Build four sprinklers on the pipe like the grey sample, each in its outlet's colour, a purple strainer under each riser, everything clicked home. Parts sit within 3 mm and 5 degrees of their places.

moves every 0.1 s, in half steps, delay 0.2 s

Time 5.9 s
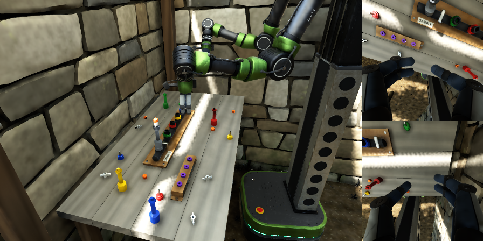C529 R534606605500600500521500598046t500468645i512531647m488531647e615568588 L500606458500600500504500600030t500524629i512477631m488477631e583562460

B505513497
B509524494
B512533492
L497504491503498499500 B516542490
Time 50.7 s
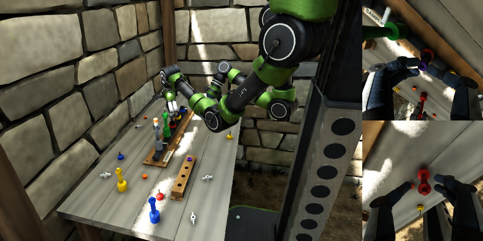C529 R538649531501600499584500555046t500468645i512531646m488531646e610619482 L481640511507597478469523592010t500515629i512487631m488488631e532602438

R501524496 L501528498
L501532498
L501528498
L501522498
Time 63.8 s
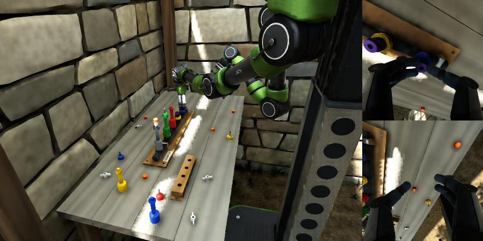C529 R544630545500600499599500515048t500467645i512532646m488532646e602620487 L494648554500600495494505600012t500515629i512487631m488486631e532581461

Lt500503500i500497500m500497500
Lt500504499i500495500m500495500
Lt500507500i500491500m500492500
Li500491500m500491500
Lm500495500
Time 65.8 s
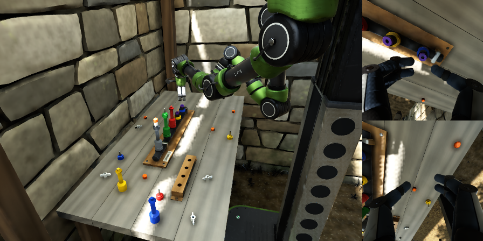C529 R544630545500600499599500515048t500467645i512532646m488532646e602620487 L494636554500600496494504600029t500524629i512477630m488477631e532582461

hold
B503496500
B509486499
B518474498
B522468497
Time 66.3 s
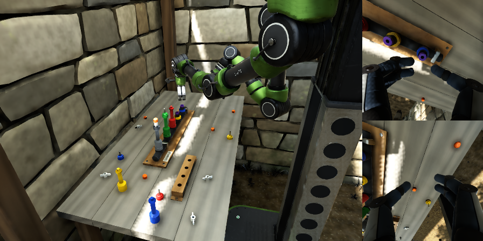C529 R544630545500600499599500515048t500467645i512532646m488532646e602620488 L494636555500600496494504600029t500524629i512477630m488477631e532581461

B520471497
B512482498
hold
hold
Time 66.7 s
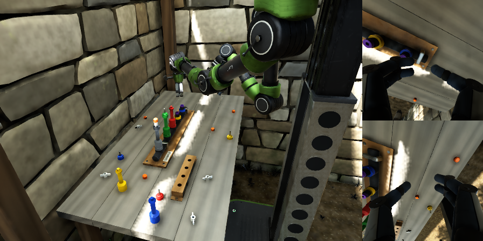C529 R540630559500600499599500514048t500467645i512532646m488532646e598620501 L490636570500600495495505600029t500524629i512477630m488477631e528581475

hold
hold
hold
hold
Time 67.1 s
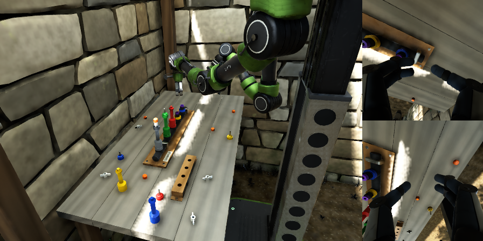C529 R540629559500600500599500514048t500467645i512532646m488532646e598620502 L490635569500600496495504600029t500524629i512477630m488477631e527583476

hold
hold
hold
hold
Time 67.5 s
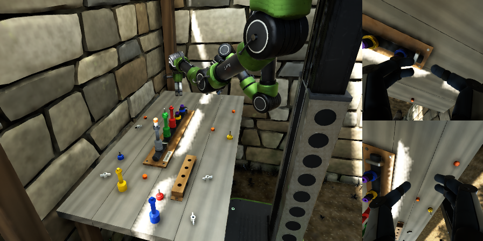C529 R539630561500600499599500514048t500467645i512532646m488532646e597620502 L490636571500600495495505600029t500524629i512477630m488477631e527581477

hold
hold
Lt500501501i500499501m500499501
Lt500509509i500492508m500492508
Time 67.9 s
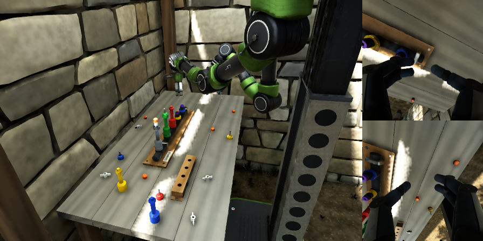C529 R540630560500600499599500514048t500467645i512532646m488532646e598620502 L490636570500600496495504600029t500524629i512477630m488477631e527581477

Lt500526517i500475516m500474516
Lt500538516i500462516m500461516
Lt500538508i500459508m500459508
hold
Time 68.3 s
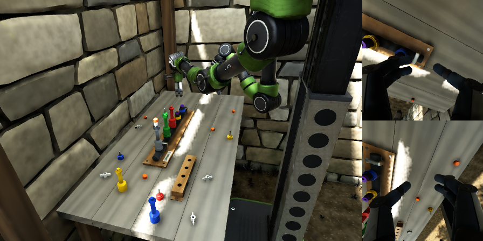C529 R540630560500600499599500514048t500467645i512532646m488532646e597620502 L490636571500600495495505600048t500533638i512468639m488468639e527581477

Lt500515498i500486498m500487498
hold
hold
R490496492t500505500i500496500m500496500 L492498485t500494500i500505500m500505500
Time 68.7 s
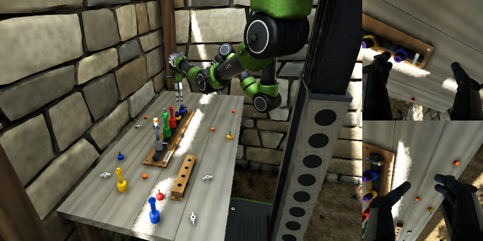C529 R540630560500600499599500514048t500467645i512532646m488532646e597620502 L490636571500600495495505600126t500571646i512428647m488428647e527581477

R476494490 L482498473t500488500i500512500m500512500
R455494489m500496500 L467502453t500488500i500512500m500512500
R437494492t500505500i500496500m500496500 L453506438t500489499i500511499m500511499
R415494497t500505500i500496500m500496500 L441512417500498500500t500489500i500511500m500511500
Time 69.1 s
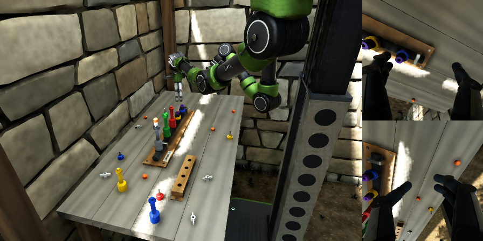C529 R538629560500600499599500514042t500470645i512529646m488530646e597620503 L489636569500600496495504600119t500569646i512432647m488432647e527583475

R398494502m500496500 L430514401t500488500i500511500m500511500
R384496508t500501500i500500501m500499500 L425516389500496500500t500488500i500512500m500512500
R377496514t500504499i500498500m500497500 L423514382t500488500i500511500m500511500
R374498517t500501500i500500501m500500501 L424512380500496500500t500488500i500512500m500512500
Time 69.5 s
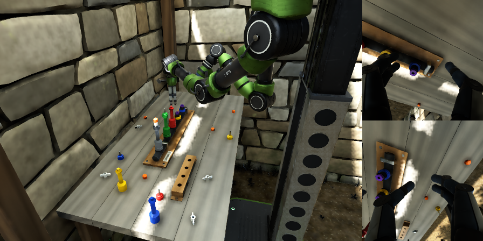C529 R525629559500600499599500514033t500475645i512525646m488526646e593621511 L480638557500600496495504600091t500554646i512446647m488447647e524590467

R375496522t500504499i500497499m500497499 L426510379500496500500t500488500i500512500m500512500
R375498522502498501500t500499501i500498500m500499500 L427508377502494501500t500488500i500512500m500512500
R375498522 L427506377t500488500i500512500m500512500
R381498517 L429506376500494500500t500489500i500512500m500512500
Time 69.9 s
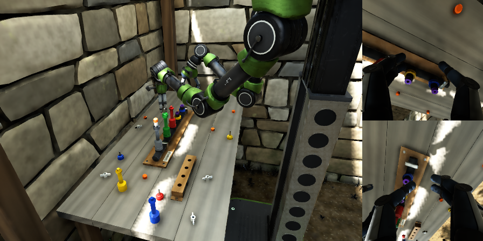C529 R504629562500600499599500514030t500477645i512525647m488524647e579620521 L467640538500600496493504600063t500540646i512460647m488460647e521598455

R389496512t500499500 L429506376500494500500t500497499i500503499m500503499
R405496507 L432504374500494500500t500497500i500503500m500503500
R422498501 L432504374500494500500t500498500i500502500m500502500
R446502499 L432502374500494500500t500495499i500504499m500504499
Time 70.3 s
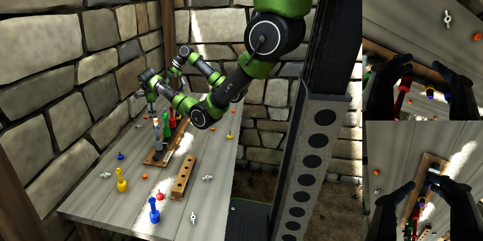C529 R484629566501600500599499515029t500476646i512523646m488523646e564616529 L454641517500600497489503599038t500528645i512472647m488473647e519604444

R465506497 L432502374502494501500t500499500i500501500m500501500
R484506497 L435502373502494501500t500496499i500503499m500503499
L435504373502494501500t500500501i500501501m500501501
L435502373500494500500t500498500i500502500m500502500
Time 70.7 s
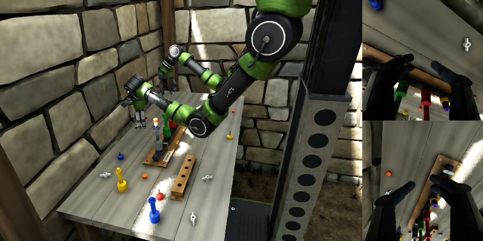C529 R473629566501600500599499515030t500476645i512523646m488523646e557613531 L443642497500600498486502599033t500525645i512475646m488475646e516606435

L435504373500494500500t500502501i500500501m500500501
L435504371500494500500t500501500
L437508372500494500500
L437510372500494500500
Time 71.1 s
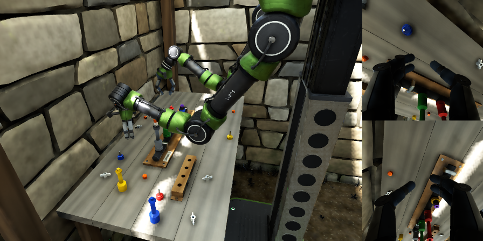C529 R472630566500600500599500515030t500476645i512523646m488523646e557613531 L432643475500600499483501598031t500524645i512476646m488476647e513606426

L438516374
L441522377502496501500
L447530386502496501500
L457540406
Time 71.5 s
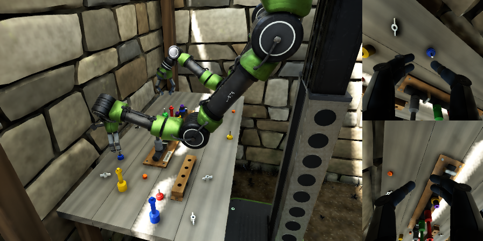C529 R472630566500600500599500515030t500476645i512523646m488523646e557613531 L421645454500600499479501598033t500525645i512475647m488476647e507605418

L468546431
L482548458499498502500
L492542479
L499526491
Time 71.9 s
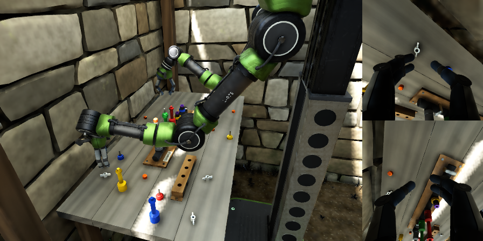C529 R472630566500600500599500515030t500476645i512523646m488523646e557613531 L412651437501600501478500597033t500525645i512475647m488476647e502602412

L501512496
hold
hold
hold
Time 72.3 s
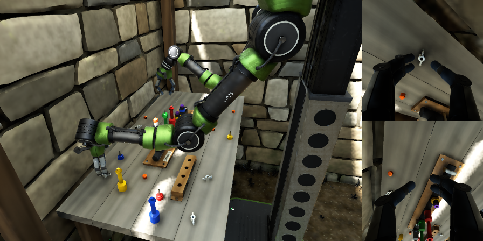C529 R472630566500600500599500515030t500476645i512523646m488523646e557613531 L411657435500600500477500597033t500525645i512475647m488476647e502602411

hold
hold
L503498503
hold
L503498503
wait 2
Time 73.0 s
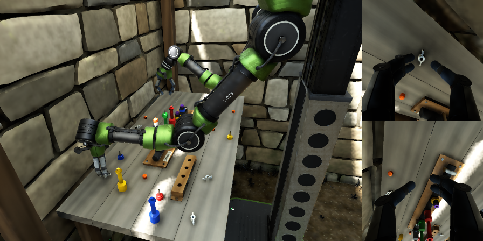C529 R472630566500600500599500515030t500476645i512523646m488523646e557613531 L411657435500600500477500597033t500525645i512475647m488476647e502602411

hold
L501514496
L502530494
L502538494
L503532497
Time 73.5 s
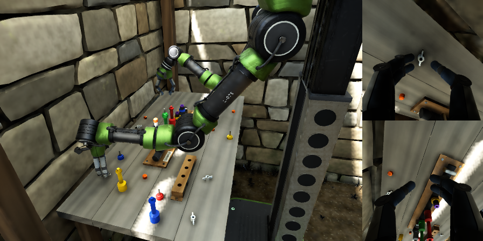C529 R472630566500600500599500515030t500476645i512523646m488523646e557613531 L411658435500600500477500597033t500525645i512475647m488476647e502602411

L503518499
hold
hold
hold
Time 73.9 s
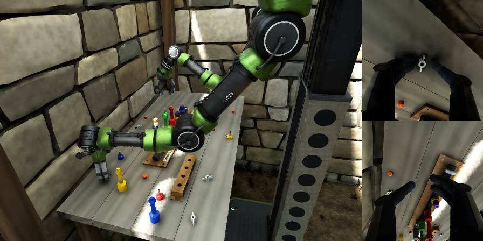C529 R472630566500600500599500515030t500476645i512523646m488523646e557613531 L411663434500600500477500597033t500525645i512475647m488476647e502602411

R493506496 Lt500496500i500505499m500505499
R483514494 Lt500495500i500506499m500506499
R467526491 Li500506500m500506500
R455534489 Lt500495500i500505500m500505500
R437544486499502502500 Lt500495500i500504500m500504500
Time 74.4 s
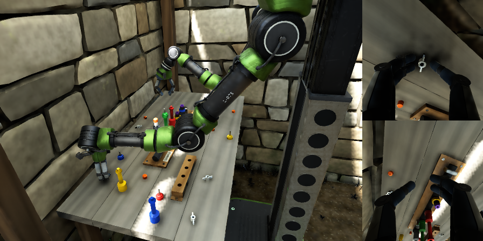C529 R470631566500600500599500515030t500476645i512523646m488523646e556613531 L411663434500600500477500597027t500522645i512478646m488479646e502602411

R422550481 Li500505500m500505500
R410556479 Lt500495500i500505500m500505500
R404560477 Lt500495500i500505500m500505500
R408560478 Lt500495500i500505500m500505500
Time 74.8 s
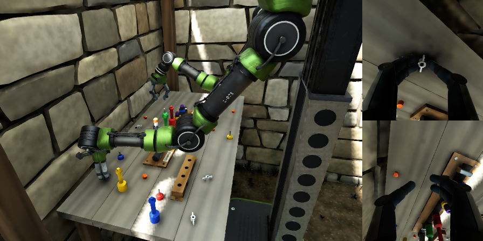C529 R461638564500600500599500514030t500476645i512523646m488523646e552611531 L411663434500600500477500597016t500517645i512484646m488484646e502602411

R417560477 L502496501t500495500i500505500m500505500
R431554479 L502484501t500499500i500501500m500501500
R445548482 L503470503t500496498i500502498m500503498
R464538488501498503500 L506448508t500493496i500504497m500505497
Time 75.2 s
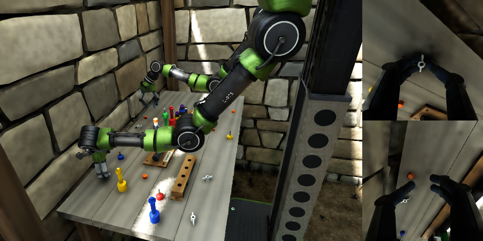C529 R445648560500600499599500514030t500476645i512523646m488523646e542606532 L411663434500600500477500597008t500513646i512488647m488488647e502602411

R479530493 L511432516t500491496i500506497m500507497
R493518496 L522416535
L536408552t500493497i500506498
L550404567498500499500m500507497
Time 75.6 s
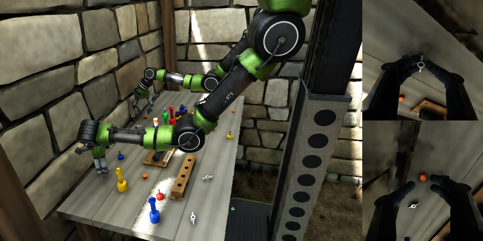C529 R437655557500600500599500515030t500476645i512523646m488523646e537602531 L412657436500600500477500597006t500512645i512489646m488488647e503602411

L560406574
L569412580499498497500
L574418581499498497500
L579422581
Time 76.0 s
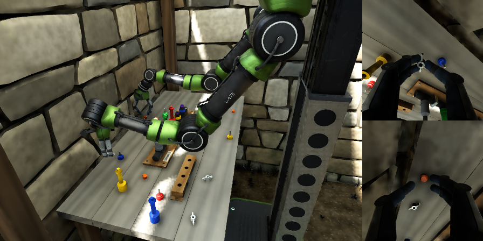C529 R437657557500600500599500515030t500476645i512523646m488523646e537602531 L418641445499600499477500597006t500511645i512489646m488488646e506605415

L584424578496500499500
L588428578496502499500
R502498501 L593430577496504499500
L595436576499506497500
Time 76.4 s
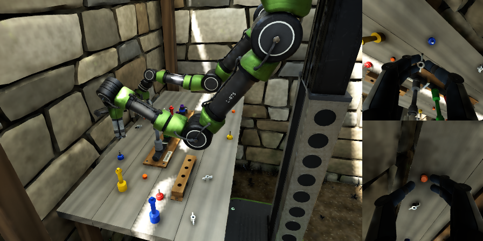C529 R437657557500600500599500515030t500476645i512523646m488523646e537602531 L431628459500600498476501597006t500512645i512489646m488488646e511607421

L600440573499508497500
L603444572499508497500
L605448571498508499500
L605458566498508499500
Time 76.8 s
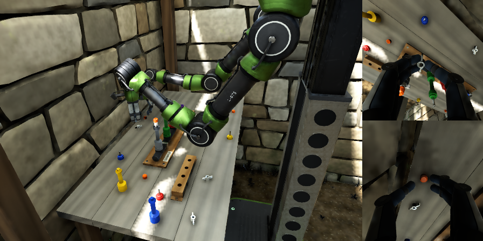C529 R437657557500600500599500515030t500476645i512523646m488523646e537602531 L446617472500600497479503598006t500512645i512489646m488488646e516608427

L602468561498508499500
L590482553
L577494542501504498500
L554508528
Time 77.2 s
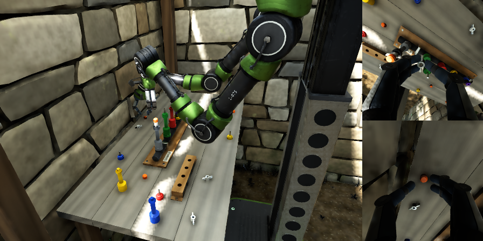C529 R437657557500600500599500515030t500476645i512523646m488523646e537602531 L464609483500600495483505599006t500512645i512489646m488488646e521609432

L535514516501502498500
L517514506
hold
hold
